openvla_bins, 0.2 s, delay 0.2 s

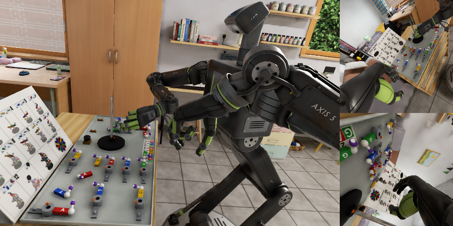R -191 46 899, -97 18 19, -12 31 -94, 37, tips 15 21 124, 23 73 125, 6 73 125, -10 41 66, -22 39 60. L 44 73 471, -12 92 37, 88 27 -39, 31, tips 15 -24 125, 24 -70 126, 6 -70 125, -10 -40 66, -21 -39 59. Base. Camera 547, 11 -92 -37

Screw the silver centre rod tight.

126 110 126 134 116 95 98 128 128 128 128 128 128 128 128 128 128 128 128 128 128 128 128 128 128 128 128 128 82 128 128 128 128 128 128 128 128 128 128 128 128 128 128 128 128 128 128
